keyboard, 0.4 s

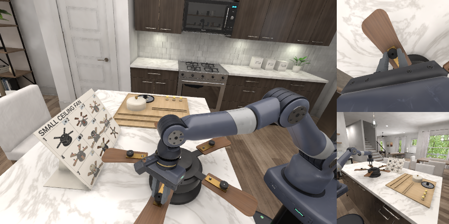R 8 467 328, -9 99 -14, -81 1 59, 26. Base. Camera 614, 3 47 88, 100 -7 0

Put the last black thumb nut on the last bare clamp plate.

> d1 s1 e47 x10
